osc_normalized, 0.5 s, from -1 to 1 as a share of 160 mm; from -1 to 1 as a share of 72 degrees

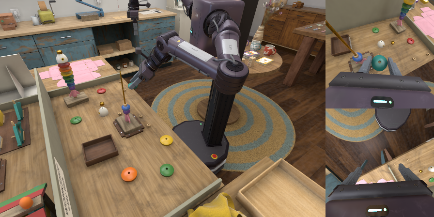R 460 -219 308, 1 -1 -100, -1 100 -1, 110. L 487 250 188, 71 -4 -71, -5 -100 1, 47. Camera 434 1017 626, -10 -78 -61, -99 12 0

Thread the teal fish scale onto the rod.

[0.000, -0.001, 0.000, 0.000, 0.000, 0.000, -1.00, 0.078, 0.209, 0.704, 0.003, -0.001, -0.169, 0.23]
